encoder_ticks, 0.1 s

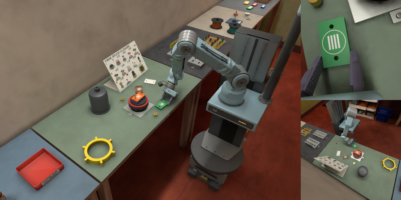R joints 47 49 -30 132 90 74 -6, 310 -366 20, 68 -8 -73, -12 -99 0, 49. Torso joints 517. Camera 1303 264 1040, -61 -45 -66, -60 80 0
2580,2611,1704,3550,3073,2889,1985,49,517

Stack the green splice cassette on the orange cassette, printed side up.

2569,2563,1686,3552,3035,2869,2034,40,517
